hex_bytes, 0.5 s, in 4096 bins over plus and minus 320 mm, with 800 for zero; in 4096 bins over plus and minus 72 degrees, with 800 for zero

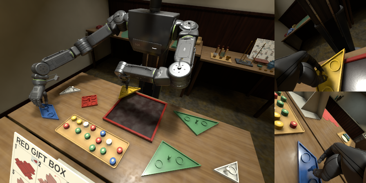R -493 533 493, 0 100 0, -5 0 -100, 8, tips 12 25 104, 13 54 105, 5 36 63, -8 34 56, -18 33 50. L -36 508 669, 4 100 -6, -2 -6 -100, 1, tips 13 -30 104, 14 -50 105, 6 -38 52, -9 -36 47, -18 -35 43. Base. Camera 594, 4 63 78, 100 -7 0

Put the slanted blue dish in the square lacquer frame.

800800800800800800E7580080080080080080080080080080080080080080080089D83A8587E17F69DAFFF800800800800800800800800800800800800800800800800800800
